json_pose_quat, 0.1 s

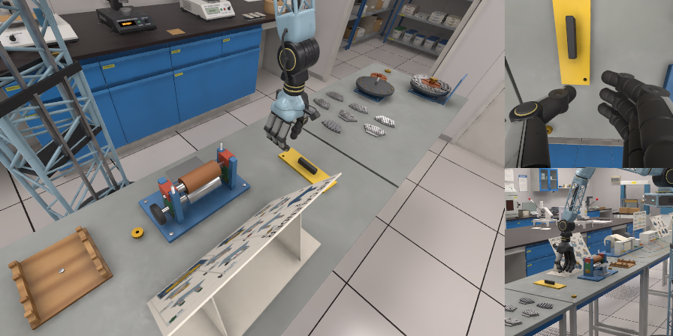R 729 115 113, 9 4 -100, -65 -76 -9, 37, tips 0 -33 176, 30 28 178, 0 28 178, -30 28 178. Camera 700 -562 626, -8 70 -71, 97 21 9
{"arm": {"position": [0.729, 0.115, 0.113], "rotation": [0.034, -0.936, 0.348, -0.034], "gripper": 0.037, "thumb": [0.000, -0.033, 0.176], "index": [0.030, 0.028, 0.178], "middle": [0.000, 0.028, 0.178], "ring": [-0.030, 0.028, 0.178]}}

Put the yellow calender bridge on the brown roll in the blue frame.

{"arm": {"position": [0.772, 0.108, 0.103], "rotation": [0.030, -0.941, 0.336, -0.021], "thumb": [0.000, -0.031, 0.176], "index": [0.030, 0.029, 0.178], "middle": [0.000, 0.029, 0.178], "ring": [-0.030, 0.029, 0.178]}}
